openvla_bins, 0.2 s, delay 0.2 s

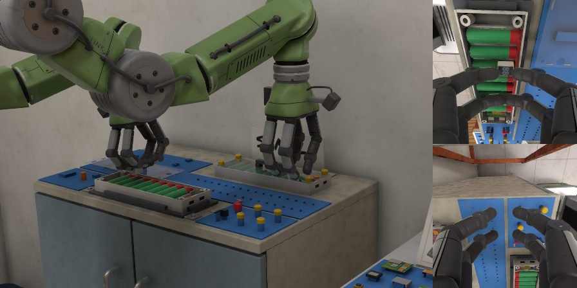R 129 40 1202, 3 97 25, -65 21 -73, 21, tips 18 -18 147, 18 18 147, -18 18 147, -18 -18 147. L -144 49 1385, 17 98 14, 64 -21 74, 14, tips 18 15 132, 18 -15 131, -18 -5 128, -18 7 128. Base. Camera 427, -4 -97 -24

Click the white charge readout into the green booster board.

128 128 128 128 128 128 42 128 128 128 128 128 128 128 128 128 128 128 128 156 135 99 128 128 128 0 128 128 129 128 127 128 128 127 129 128 129 129 128 128 128
